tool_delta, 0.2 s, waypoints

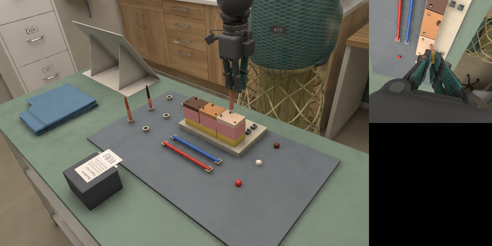R 106 395 726, 1 100 0, 70 -1 72, 9. Base. Camera 618, -6 58 81, 100 10 0

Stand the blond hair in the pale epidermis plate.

R499500503500500501491 B500500500
